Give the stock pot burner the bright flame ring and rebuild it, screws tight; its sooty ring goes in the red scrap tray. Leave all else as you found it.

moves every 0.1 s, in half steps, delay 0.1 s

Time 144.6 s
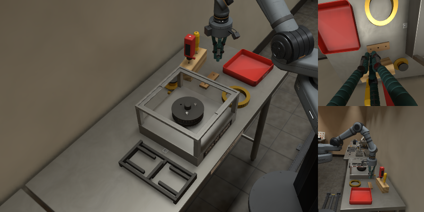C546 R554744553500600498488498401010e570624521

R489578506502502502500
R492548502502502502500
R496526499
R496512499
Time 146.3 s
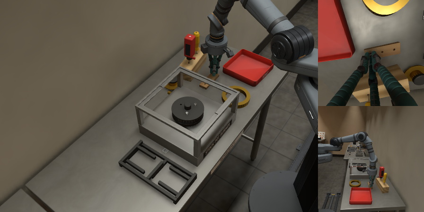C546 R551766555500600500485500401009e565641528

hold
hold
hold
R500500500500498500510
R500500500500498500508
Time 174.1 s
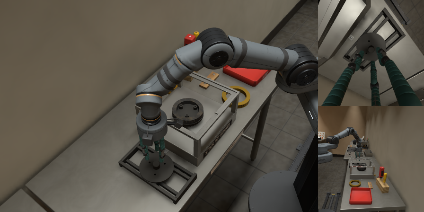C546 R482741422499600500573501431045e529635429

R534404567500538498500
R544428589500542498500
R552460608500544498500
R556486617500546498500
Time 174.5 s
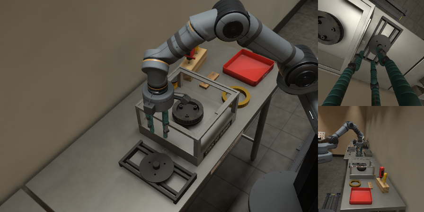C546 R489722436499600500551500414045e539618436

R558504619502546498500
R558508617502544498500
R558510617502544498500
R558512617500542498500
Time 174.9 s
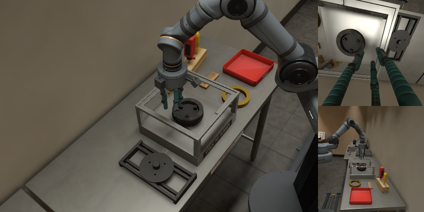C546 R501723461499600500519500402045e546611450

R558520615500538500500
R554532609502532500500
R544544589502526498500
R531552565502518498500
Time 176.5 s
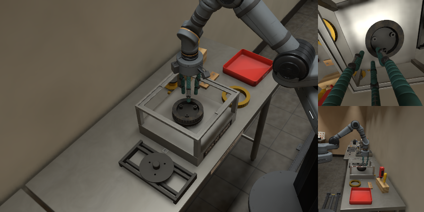C546 R517739492500600500485500401045e546616474

R498538500
R500524498
hold
R500500500
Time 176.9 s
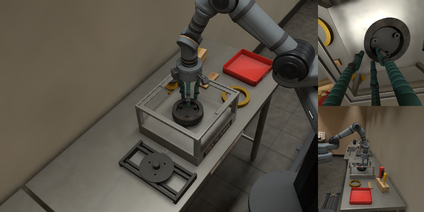C546 R517746491500600500485500401045e543621476

R500500500500500500464
hold
R500500500
hold
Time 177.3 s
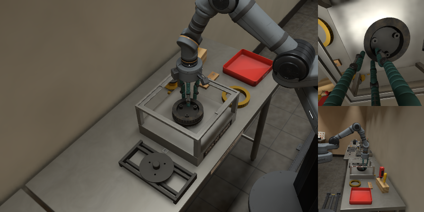C546 R517746491500600500485500401035e543621476

hold
hold
hold
hold
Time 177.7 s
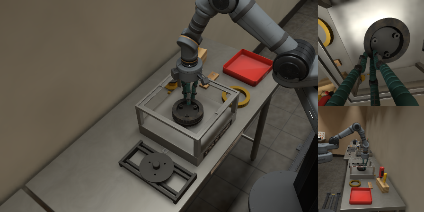C546 R517746491500600500485500401020e543621476

hold
hold
R500478500
R502452502
R504426501500504500500
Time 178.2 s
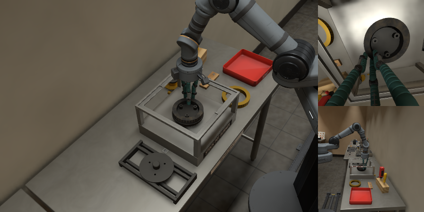C546 R517745492500600500485500401020e543620475

R509408506498510500500
R529398521498518500500
R551398541498526500500
R580424562498534500500
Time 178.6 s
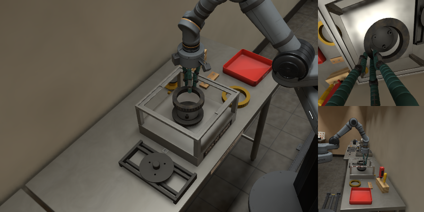C546 R519727493500600501478501402020e553609472

R599456576498538500500
R606484583498542500500
R607500585498544498500
R606508583498548498500
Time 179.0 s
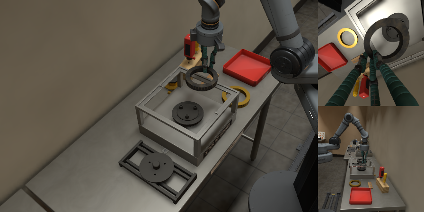C546 R538716508499600501453500412020e568601477

R609510584500550498500
R609508584500552500500
R609508584500552500500
R608508582498552500500
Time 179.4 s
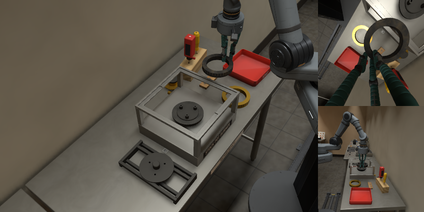C546 R561718526500600501425501434020e578601489

R606508583500550500500e551516561
R606508583500550502500e555520560
R606512581500548502500
R601526580500544502500
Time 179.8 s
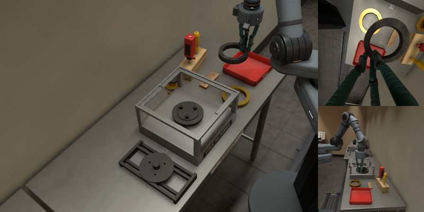C546 R584721544500600500405500467020e590604503

R594548575500542500500
R578576562502538500500
R560598547502534502500
R534604528502526502500
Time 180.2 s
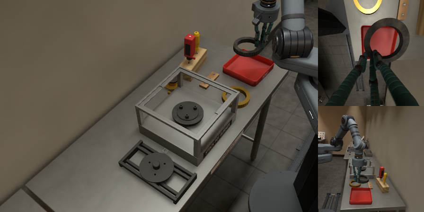C546 R604731559501600499400501499020e601613520

R515596513502518502500
R503570504502510502500
R496540501
R496520499
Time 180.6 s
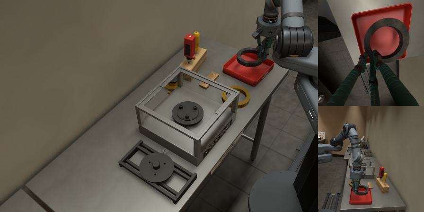C546 R609752563501600500401501515020e605627532

R496510499
R498502500500500502500
hold
hold
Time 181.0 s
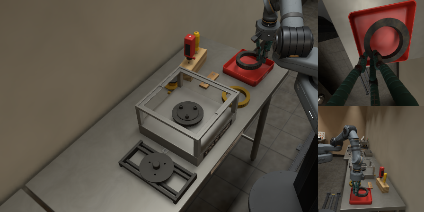C546 R609755563501600500401501515020e605630533

hold
hold
R493516495501500506500
R490534492502500508500
R493546493501500506500
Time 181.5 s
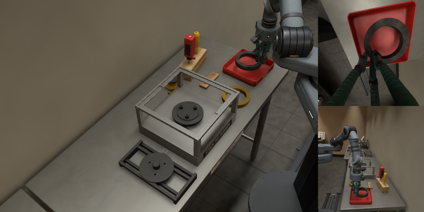C546 R608757563499600500401499515020e605631534

R495546497
R498538498
R500524500
R500510500
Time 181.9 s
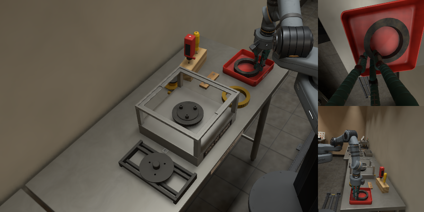C546 R607767562498600500401498515020e606639537

hold
hold
R500502500500500500520
hold
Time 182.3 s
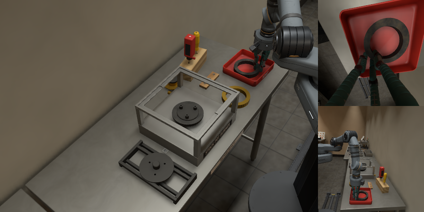C546 R607767562498600501401498515020e606640537

R500502500
hold
hold
hold
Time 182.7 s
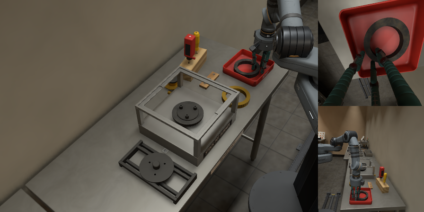C546 R607768562498600501401497515040e606640538

R500486500
R500464500
R496448491500496500505
R486444472500488500500
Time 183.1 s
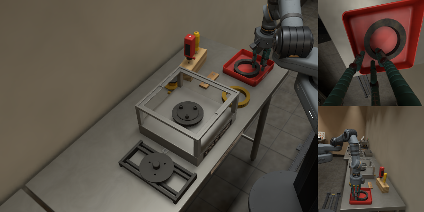C546 R607763562498600501401497514041e606637536

R469454447500472500500
R449470418500452498500
R437484398499438496500
R434494395499432496500
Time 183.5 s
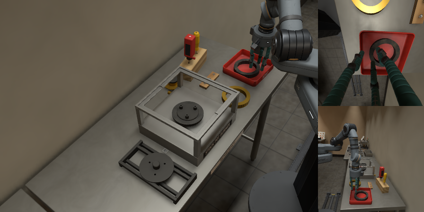C546 R599754549498600501401498488045e601626527

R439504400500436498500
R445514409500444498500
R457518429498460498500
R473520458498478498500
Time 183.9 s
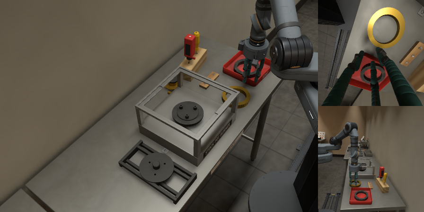C546 R587755528499600501416500446045e589623516

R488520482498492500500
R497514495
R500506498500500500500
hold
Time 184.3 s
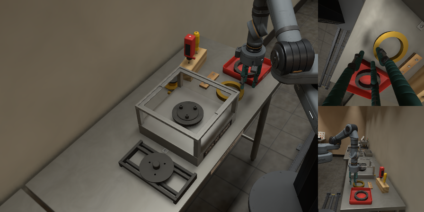C546 R585759525499600500419500441045e586627513

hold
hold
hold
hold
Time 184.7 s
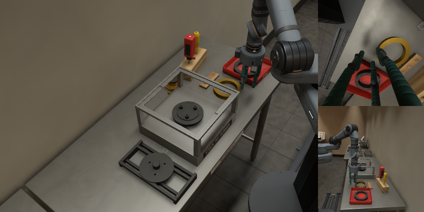C546 R584759525499600500419500441045e586627513

R500500500
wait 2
R497480496500488500500
R491464494500476500500
R475470487500462500500
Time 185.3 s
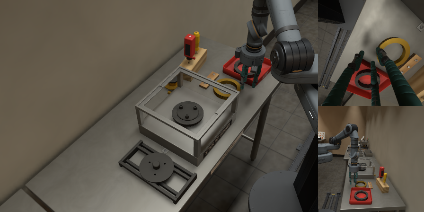C546 R584757524499600500421500438045e586625512

R459488478498452498500
R452510473500448498500
R454526472500454500500
R467526480500468500500
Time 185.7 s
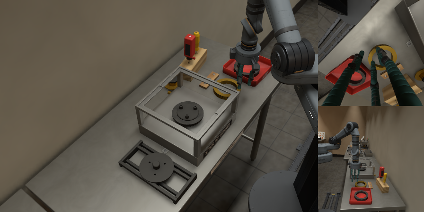C546 R577754520500600500445500416045e580623508

R484520491500482500500
R494514499500492500500
R496508501500496500500
hold
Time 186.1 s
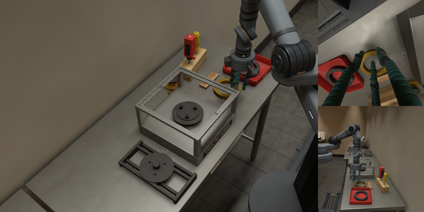C546 R573759518500600500460500408045e575627508

Re506504491
hold
hold
hold
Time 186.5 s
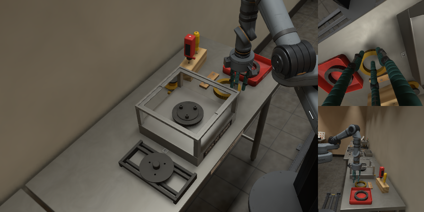C546 R572759518500600500461500408045e575627507

R502518500
R502536500500502500500
R502544500
R500538500
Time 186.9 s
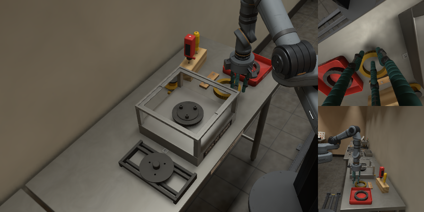C546 R573763518500600500460500408045e575631509

R500524500
R500508500
hold
R500498502500500500464
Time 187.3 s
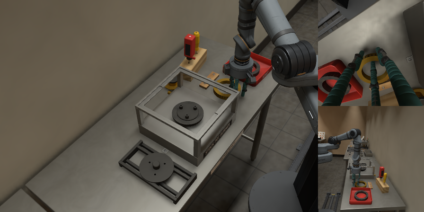C546 R573769517500600500460500408045e574636511

hold
R500500500
hold
hold
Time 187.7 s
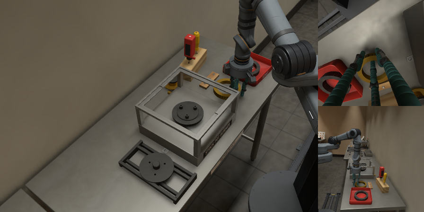C546 R573769518500600500460500408035e574636511

hold
hold
hold
hold
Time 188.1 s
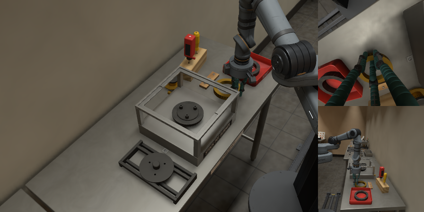C546 R573769518500600500460500408022e574636511

hold
R500478500
R500452500
R498422502502498502500
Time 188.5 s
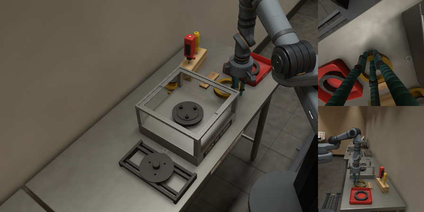C546 R572766517500600499460499408021e574634511

R500400500500496502500
R500410500500496502500
R498438500
R498458498500498500500
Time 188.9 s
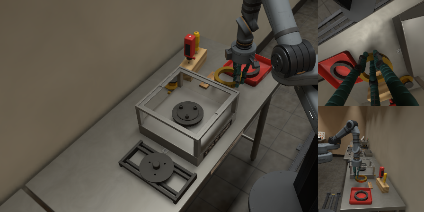C546 R573748517500600499462499408021e577618503

R500462500502496500500
R500462498e500456518
R497462496502498502500e500448549
R498462500500498502500e507456523
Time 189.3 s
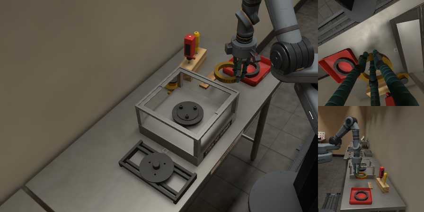C546 R572740517501600500464500407021e577611500

R497450496498496502500e519460474
R478420474500494502500e519452409
R455400450502492502500e512452365
R435412427502490500500e497462362
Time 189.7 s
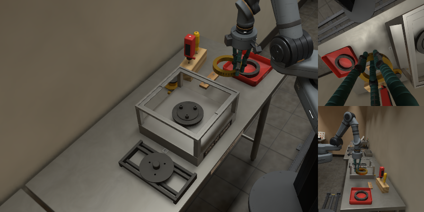C546 R569727514499600499467499406021e580601495

R420438414502488500500e485480385
R410464406502488500500e475490407
R407482400500488502500e471500424
R406494396499488504500
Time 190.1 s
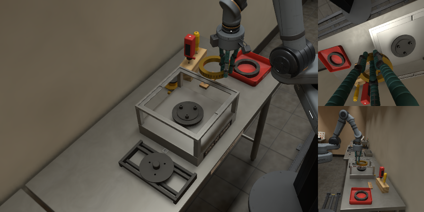C546 R552716495501600500475500403021e577596470

R406504398499490504500
R410526406501492504500
R420552416501492504500
R443576440499492504500
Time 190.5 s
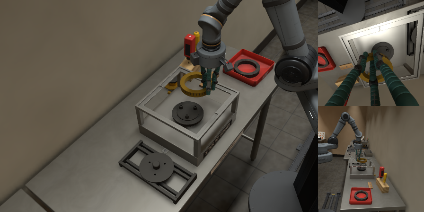C546 R533720474501600500482500402021e566599458

R464584464
R483566487501498504500
R496540499
R500518502
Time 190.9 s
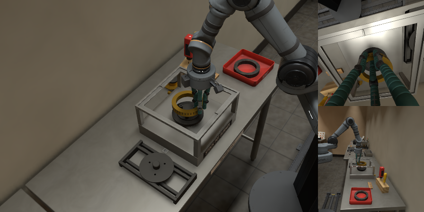C546 R526735467501600499485500401021e552608456

R502508502
hold
hold
hold
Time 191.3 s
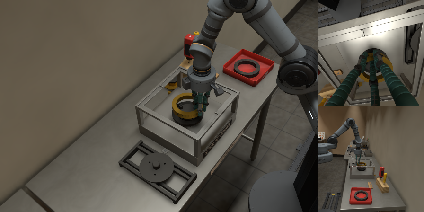C546 R526737467500600499485499401021e550610457

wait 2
R501504504503500505500
R501510504505500507500
R502512502
R500514502
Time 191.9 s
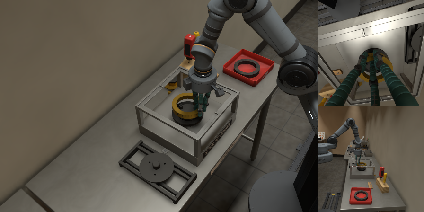C546 R526739468498600501485501401021e550611457

R498520502
R498524502
R500524500
R500520498
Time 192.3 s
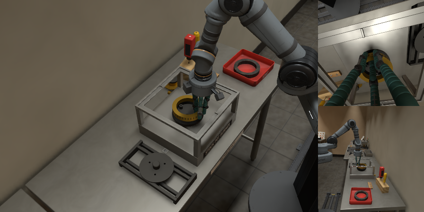C546 R526743468498600501485501401021e547614459

R500510500
hold
hold
R500502500500500500520
